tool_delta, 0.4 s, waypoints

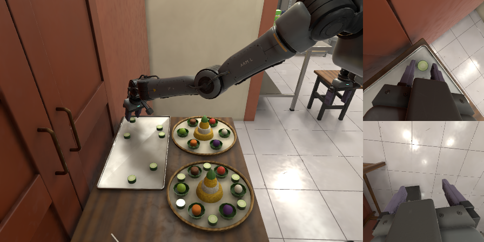R 817 611 1112, 0 100 0, 97 0 24, 94. L -238 620 978, -28 90 32, 75 0 66, 42. Base. Camera 1462, 0 55 83, 100 0 0

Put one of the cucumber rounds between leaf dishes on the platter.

R500500500 L495500511500500500500 B500500500
